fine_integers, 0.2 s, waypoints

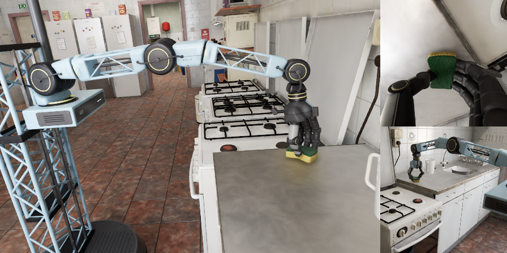R 1028 -201 38, 11 -9 -99, 69 72 1, 40, tips 0 -31 174, 30 33 177, 0 33 177, -30 32 177. Camera 689 -1080 467, -6 94 -34, 100 4 -8
102795,-20064,3808,11259,27851,-708,4031,0,-3081,17391,3034,3286,17734,0,3280,17719,-3034,3191,17705

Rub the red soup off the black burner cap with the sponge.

102765,-19976,4583,11261,27853,-711,1476,0,-1522,16902,3034,2279,17562,0,2180,17519,-3034,2191,17505
